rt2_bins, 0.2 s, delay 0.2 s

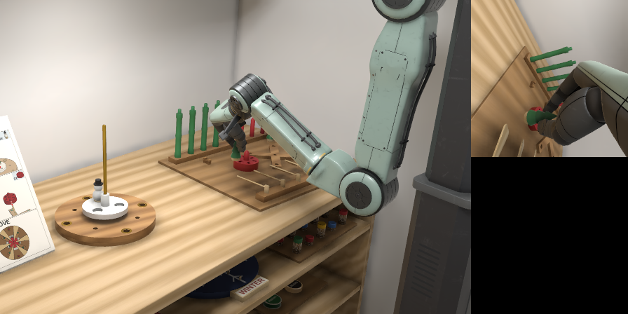R 548 -53 130, 7 -55 -83, 99 -3 10, 2, tips 20 39 148, 22 68 150, 8 54 76, -13 52 68. Base. Camera -594 1101 726, 66 -66 -36, -69 -72 7

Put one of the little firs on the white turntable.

0 122 173 129 128 129 141 255 128 128 128 128 128 128 128 128 128 128 128 128 128 128 128
